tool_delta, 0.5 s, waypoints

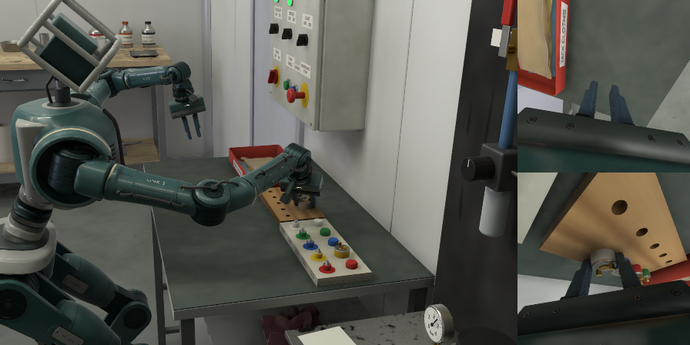R 140 645 1532, 18 83 54, -95 0 31, 39. L -207 537 1840, 20 98 6, -95 21 -25, 20. Base. Camera 679, 0 34 94, 100 -1 0

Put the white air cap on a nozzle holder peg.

R495500495500500500494 B500500500
